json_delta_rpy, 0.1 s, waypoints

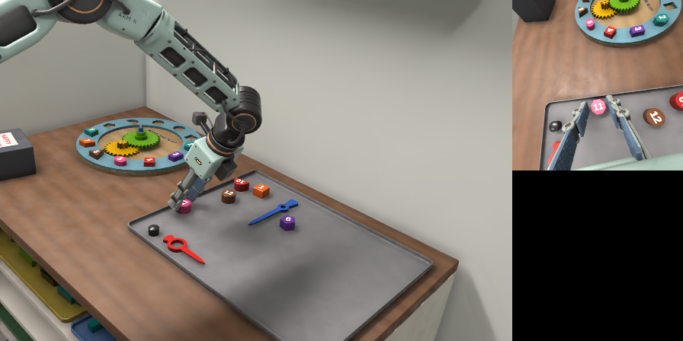R 595 -62 41, -1 50 -87, 100 2 0, 41. Base. Camera -129 -754 639, 72 51 -46, 61 -79 8

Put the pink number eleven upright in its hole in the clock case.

{"arm": {"position": {"x": -0.2, "y": -0.1, "z": -2.2}, "rotation": {"roll": -0.1, "pitch": -0.1, "yaw": 0.5}, "grip": 0.01}, "base": {"forward": 0.3, "left": -0.6, "turn_left": 0.0}}
